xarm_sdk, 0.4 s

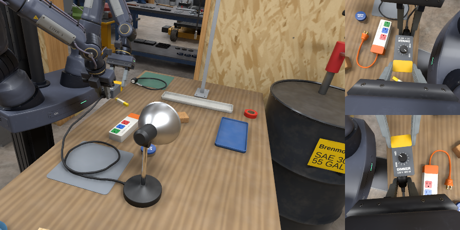R 325 36 119, -11 36 -93, 95 30 0, 25. L 299 140 129, 15 -48 -87, -96 -29 0, 49. Base. Camera 968 -618 551, -40 78 -49, 86 50 10
right.set_servo_cartesian([325.3, 36.1, 119.2, -179.9, -22.3, 107.2])
right.set_gripper_position(194)
left.set_servo_cartesian([298.5, 140.4, 128.5, -180.0, -29.9, -73.1])
left.set_gripper_position(380)
base.move(0.0, 0.0, 0.0)

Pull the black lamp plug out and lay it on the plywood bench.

right.set_servo_cartesian([330.1, 21.0, 124.2, -179.8, -20.2, 107.2])
right.set_gripper_position(0)
left.set_servo_cartesian([298.8, 140.0, 129.5, -180.0, -30.2, -73.1])
left.set_gripper_position(307)
